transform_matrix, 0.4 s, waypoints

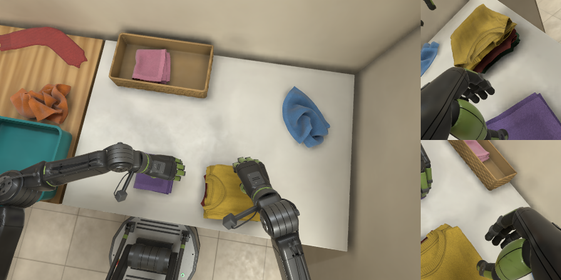R 481 -349 187, -4 7 -100, 91 41 -1, 32, tips 15 23 125, 21 71 125, 4 71 125, -13 71 122, -28 73 109. L 459 -108 73, 0 3 -100, 3 100 3, 58, tips 15 -10 124, 21 -83 126, 4 -84 125, -12 -84 121, -27 -86 109. Base. Camera 448 -264 897, 19 3 -98, 16 -99 0
right matrix: -0.413 0.910 -0.036 0.481 0.908 0.414 0.066 -0.349 0.075 -0.006 -0.997 0.187; gripper: 0.032; thumb: 0.015 0.023 0.125; index: 0.021 0.071 0.125; middle: 0.004 0.071 0.125; ring: -0.013 0.071 0.122; little: -0.028 0.073 0.109
left matrix: -1.000 0.031 -0.003 0.459 0.031 0.999 0.031 -0.108 0.004 0.030 -1.000 0.073; gripper: 0.058; thumb: 0.015 -0.010 0.124; index: 0.021 -0.083 0.126; middle: 0.004 -0.084 0.125; ring: -0.012 -0.084 0.121; little: -0.027 -0.086 0.109
base: 0.000 0.000 0.000

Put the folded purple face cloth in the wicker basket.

right matrix: -0.413 0.910 -0.036 0.481 0.908 0.414 0.065 -0.349 0.074 -0.006 -0.997 0.187; gripper: 0.033; ring: -0.013 0.070 0.122
left matrix: -0.999 0.035 -0.005 0.458 0.035 0.999 0.004 -0.061 0.005 0.004 -1.000 0.071; index: 0.021 -0.084 0.126; little: -0.027 -0.085 0.109
